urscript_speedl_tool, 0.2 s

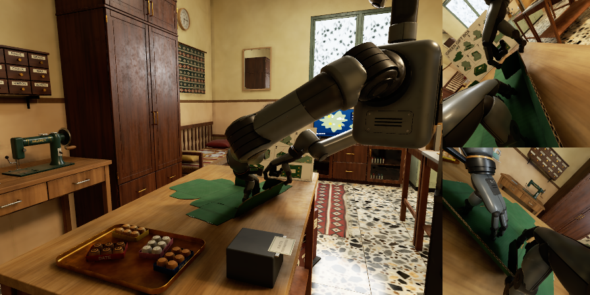R 235 335 1169, -7 100 3, -88 -8 46, 38, tips 17 9 116, 27 83 116, 6 44 75, -13 41 67. L 113 384 1088, -4 100 5, -47 2 -88, 96, tips 17 13 121, 29 -106 123, 6 -111 124, -18 -107 121. Camera 400, 0 15 99, 100 1 0

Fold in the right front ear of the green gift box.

speedl(in_tool([0.021, 0.007, 0.007, 0.00, 0.00, 0.00]), a=5) # right
rq_move(169) # right
set_thumb([-0.004, 0.006, -0.010]) # right
set_index([-0.001, -0.006, -0.011]) # right
set_middle([0.000, 0.000, 0.000]) # right
set_ring([0.000, 0.000, 0.000]) # right
speedl(in_tool([0.000, 0.000, 0.000, 0.00, 0.00, 0.00]), a=5) # left
rq_move(16) # left
set_thumb([0.000, 0.006, -0.004]) # left
set_index([0.000, 0.000, 0.000]) # left
set_middle([0.000, 0.009, 0.005]) # left
set_ring([0.000, 0.000, 0.000]) # left
